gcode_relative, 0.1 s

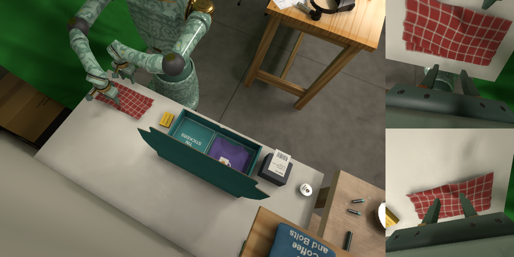R 558 -21 870, -4 -2 -100, -1 -100 2, 46. L 419 -19 875, 3 0 -100, 0 -100 0, 52. Base. Camera 895 596 1864, -36 -16 -92, -46 89 2

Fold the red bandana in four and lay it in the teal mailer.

T1 G91 G1 X-0.1 Y0.9 Z-7.2 A0.0 B0.0 C0.0 S50.0
T2 G91 G1 X1.7 Y1.0 Z-6.3 A-0.1 B-0.3 C-0.5 S55.1
